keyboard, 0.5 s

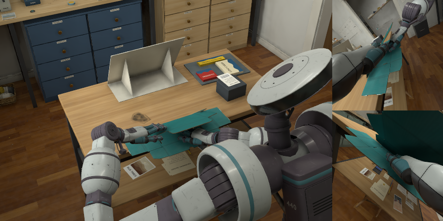R 106 1289 1326, -20 96 22, -62 -29 73, 35, tips 73 128 92, 37 177 119, 7 190 126. L -127 1196 1238, 19 97 18, -72 26 -64, 38, tips 73 -128 92, 38 -183 107, 6 -189 125. Base. Camera 2101, -2 62 78, 100 2 0

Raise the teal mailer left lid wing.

R> x14 index 0 1 0 middle -1 1 -1 L> a51 r47 w46 x2 index -1 3 7
